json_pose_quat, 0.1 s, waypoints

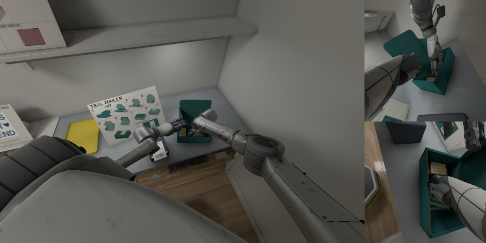R 579 137 41, -2 -45 -89, 11 89 -45, 39, tips 30 105 101, 29 155 104, -10 165 109, -20 153 110. L 488 299 103, 32 -12 -94, -88 33 -35, 38, tips 30 -105 101, 30 -154 105, 5 -163 114, -19 -157 105. Base. Head 28 52. Camera 114 36 818, 55 29 -78, 47 -88 0
{"right": {"position": [0.579, 0.137, 0.041], "rotation": [0.001, 0.057, 0.971, -0.231], "gripper": 0.039, "thumb": [0.030, 0.105, 0.101], "index": [0.029, 0.155, 0.104], "middle": [-0.010, 0.165, 0.109], "ring": [-0.020, 0.153, 0.110]}, "left": {"position": [0.488, 0.299, 0.103], "rotation": [0.099, -0.559, 0.810, -0.145], "gripper": 0.038, "thumb": [0.030, -0.105, 0.101], "index": [0.030, -0.154, 0.105], "middle": [0.005, -0.163, 0.114], "ring": [-0.019, -0.157, 0.105]}, "base": [0.000, 0.000, 0.000], "head": [0.493, 0.903]}

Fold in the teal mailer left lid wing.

{"right": {"position": [0.582, 0.129, 0.036], "rotation": [-0.001, 0.060, 0.970, -0.235], "gripper": 0.024, "index": [0.030, 0.155, 0.104], "middle": [-0.008, 0.136, 0.132], "ring": [-0.019, 0.156, 0.105]}, "left": {"position": [0.530, 0.312, 0.103], "rotation": [0.098, -0.559, 0.812, -0.139], "gripper": 0.037, "index": [0.029, -0.155, 0.105], "middle": [0.005, -0.164, 0.112], "ring": [-0.019, -0.158, 0.103]}, "head": [0.491, 0.903]}
